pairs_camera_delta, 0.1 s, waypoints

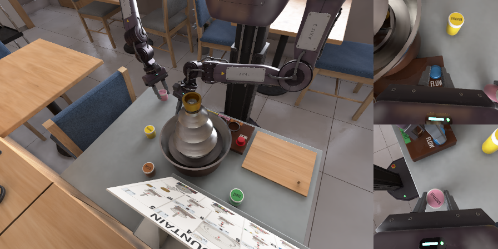R -117 -151 961, 34 79 50, -75 55 -36, 42. L -28 -45 869, -26 84 48, -73 -49 47, 26. Base. Camera 1455, -8 -61 -79

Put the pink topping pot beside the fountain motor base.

R: position x=-18 y=-53 z=-84 rotation rx=-0.4 ry=+0.0 rz=-0.3 grip=-4 | L: position x=+0 y=+0 z=+0 rotation rx=+0.0 ry=+0.1 rz=-0.1 grip=+13 | base forward=+0 left=+0 turn_left=+0.0
